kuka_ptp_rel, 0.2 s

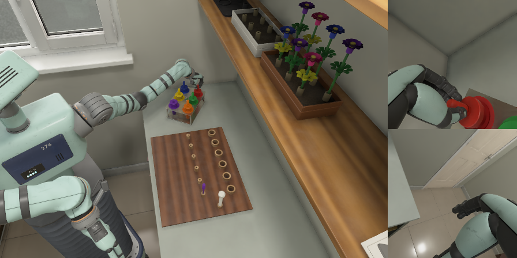R joints 126 34 -99 95 -115 79 -114, 481 38 364, 0 0 -100, 100 0 0, 81, tips 13 -10 103, 18 89 104, 3 90 105. L joints -24 46 89 62 48 -81 26, -86 857 135, -2 4 -100, 1 -100 -4, 9, tips 13 -29 104, 18 -50 105, 3 -51 105. Torso joints 339. Base. Camera 800 37 1096, -50 45 -74, 66 75 1

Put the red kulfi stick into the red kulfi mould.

L: PTP_REL {A1 -0.17, A2 0.12, A3 0.23, A4 0.25, A5 0.27, A6 -0.51, A7 0.16}
L: GRIP(12.5)
L: SET_thumb({thumb_x -0.2, thumb_y 2.6, thumb_z 0.2})
L: SET_index({index_x 0.1, index_y -3.2, index_z 0.0})
L: SET_middle({middle_x -0.1, middle_y -1.3, middle_z 0.1})
